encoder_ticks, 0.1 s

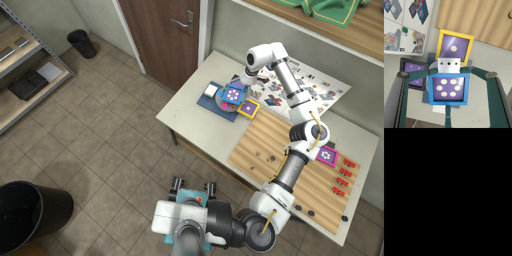R joints 100 33 -83 64 -92 100 72, 683 -183 139, 0 -1 -100, -76 65 -1, 97, tips 0 -34 199, 33 20 199, -79 46 199. Torso joints 262. Base. Camera 136 0 960, 35 6 -93, 16 -99 -1
3190,2424,1107,2774,1000,3184,2862,97,0,-34,199,33,20,199,-79,46,199,262,0,0,2048

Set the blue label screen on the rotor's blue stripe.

3204,2304,1108,2658,994,3184,2972,82,0,-18,196,17,7,196,-60,33,204,262,0,0,2048
